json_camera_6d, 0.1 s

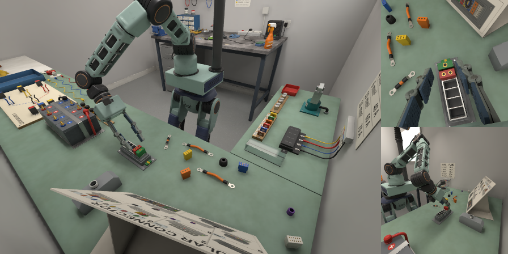R -224 55 680, 55 82 14, -62 51 -60, 49. Base. Camera 1406, -4 -78 -62
{"arm": {"position": [-0.224, 0.055, 0.680], "rotation": [0.564, -0.241, -0.790, -0.616, 0.513, -0.597], "gripper": 0.049}, "base": [0.000, 0.000, 0.000]}

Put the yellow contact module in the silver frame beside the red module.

{"arm": {"position": [-0.184, 0.037, 0.665], "rotation": [0.546, -0.217, -0.809, -0.651, 0.497, -0.573], "gripper": 0.058}, "base": [0.000, 0.000, 0.000]}
